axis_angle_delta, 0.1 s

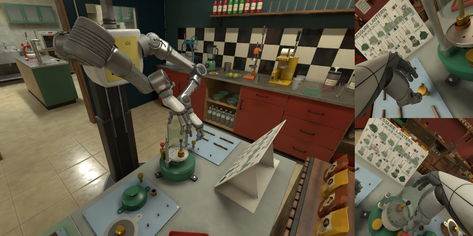R 518 14 277, -5 1 -100, 100 0 -5, 96, tips 10 -2 135, 30 108 133, 7 113 133, -23 104 130. L 487 198 96, 0 1 -100, -100 0 0, 39, tips 14 -23 134, 26 -78 135, 7 -78 136, -11 -43 72. Base. Camera 980 -506 700, -59 65 -48, 74 67 0

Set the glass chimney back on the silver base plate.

right position: -0.1 -0.1 -2.8; rotation: 0.74 -0.64 0.21 0.3; gripper: 8.1; thumb: 0.3 2.0 0.2; index: -0.1 -1.0 0.1; middle: 0.0 -0.9 0.1; ring: 0.1 -0.7 0.0
left position: 0.0 0.1 0.1; gripper: 3.9; thumb: 0.0 0.1 0.0; index: 0.0 0.1 0.0; middle: 0.0 0.0 0.0; ring: 0.0 0.0 0.0
base: 0.0 0.0 0.0
